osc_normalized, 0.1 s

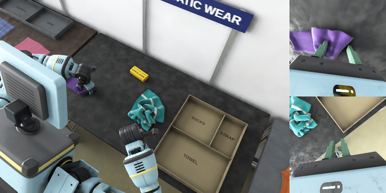R 361 -389 193, 22 -12 -97, -45 -90 1, 20. L 530 132 22, 4 17 -98, -21 -96 -17, 62. Base. Camera 76 -578 1184, 44 28 -85, 54 -84 0

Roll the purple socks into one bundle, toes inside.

[0.000, 0.000, 0.000, 0.000, 0.000, 0.000, 0.64, 0.000, 0.000, 0.000, 0.000, 0.000, 0.000, -0.12, 0.000, 0.000, 0.000]
